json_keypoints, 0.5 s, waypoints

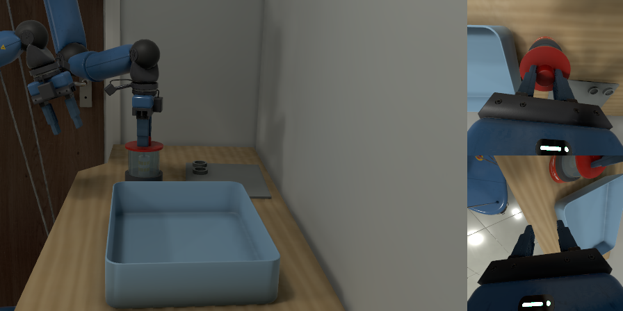R 348 -117 223, 32 12 -94, 90 27 34, 46. L 476 40 170, 0 0 -100, -31 95 0, 35. Base. Camera 1175 -1358 561, -30 92 -26, 95 32 5
{"right": {"points": [309.5, -131.3, 335.8, 318.4, -125.9, 211.8, 377.8, -108.0, 234.4]}, "left": {"points": [476.0, 40.5, 289.7, 467.7, 66.4, 169.6, 484.8, 13.9, 169.8]}, "base": [0.0, 0.0, 0.000]}

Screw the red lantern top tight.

{"right": {"points": [309.9, -131.5, 335.7, 318.8, -126.0, 211.7, 378.2, -108.1, 234.3]}, "left": {"points": [477.2, 39.8, 288.4, 490.1, 56.1, 168.4, 462.8, 24.4, 168.4]}, "base": [-0.2, 0.0, 0.000]}
